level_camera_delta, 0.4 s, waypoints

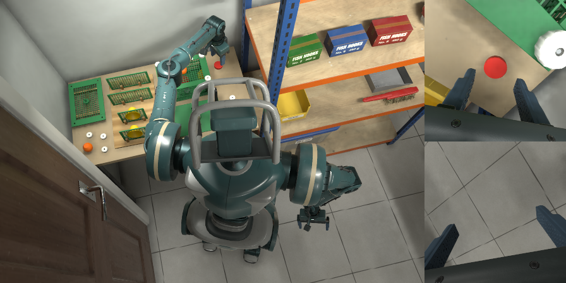R 382 1770 303, 19 92 -33, -96 24 12, 110. L -47 1344 966, 0 100 -1, -62 1 79, 55. Base. Camera 2205, -5 92 39, 100 5 0

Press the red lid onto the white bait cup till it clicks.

R500500500 L500517500500500500500 B500500500
